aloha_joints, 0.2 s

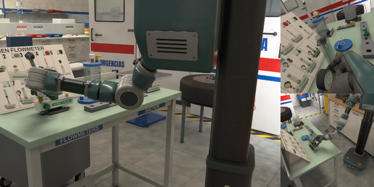R joints 30 8 -22 74 -46 -85 146, 679 -265 104, 79 -29 -54, -34 -94 1, 29, tips 15 17 124, 15 77 126, 6 45 62, -10 42 56, -22 42 51. Torso joints 766. Base. Camera -106 652 395, 34 -91 -25, -94 -35 2
[0.527, 0.134, -0.383, 1.283, -0.809, -1.490, 2.551, 0.31, 0.015, 0.017, 0.124, 0.015, 0.077, 0.126, 0.006, 0.045, 0.062, -0.010, 0.042, 0.056, -0.022, 0.042, 0.051, 0.766, 0.000, 0.000, 0.000]

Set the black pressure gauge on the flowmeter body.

[0.527, 0.134, -0.383, 1.283, -0.809, -1.491, 2.551, 0.35, 0.015, 0.014, 0.124, 0.015, 0.080, 0.126, 0.006, 0.045, 0.062, -0.010, 0.042, 0.056, -0.022, 0.042, 0.051, 0.766, 0.000, 0.000, 0.000]
